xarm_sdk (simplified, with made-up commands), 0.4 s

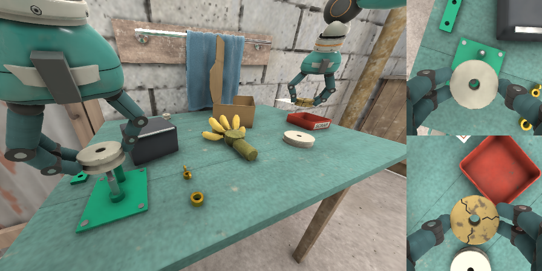R 552 -487 113, 24 -19 -95, -61 -79 0, 47, tips 0 -33 145, 12 32 147, -12 31 147. L 380 73 101, 34 13 -93, 37 -93 1, 47, tips 0 33 145, 12 -31 147, -12 -31 146. Base. Head -15 26. Camera 186 -24 203, 87 -24 -43, -26 -97 0
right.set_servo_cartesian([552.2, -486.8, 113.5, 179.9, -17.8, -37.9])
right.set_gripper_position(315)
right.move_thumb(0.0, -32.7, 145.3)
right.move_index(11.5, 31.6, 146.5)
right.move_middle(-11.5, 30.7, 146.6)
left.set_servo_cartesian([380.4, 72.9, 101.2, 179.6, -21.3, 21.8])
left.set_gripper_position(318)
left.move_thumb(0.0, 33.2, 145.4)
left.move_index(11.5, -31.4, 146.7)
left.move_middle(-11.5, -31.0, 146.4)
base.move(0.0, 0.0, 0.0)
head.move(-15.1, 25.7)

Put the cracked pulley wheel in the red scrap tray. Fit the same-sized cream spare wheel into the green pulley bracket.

right.set_servo_cartesian([575.2, -561.2, 89.2, 180.0, -19.4, -49.3])
right.set_gripper_position(218)
right.move_thumb(0.0, -23.7, 143.6)
right.move_index(11.5, 24.8, 145.5)
right.move_middle(-11.5, 24.0, 145.5)
left.set_servo_cartesian([380.8, 72.8, 101.6, 179.6, -21.2, 21.7])
left.set_gripper_position(221)
left.move_thumb(0.0, 24.1, 143.8)
left.move_index(11.5, -23.6, 145.4)
left.move_middle(-11.5, -24.2, 145.4)
base.move(-0.1, -0.1, 0.0)
head.move(-15.3, 25.7)
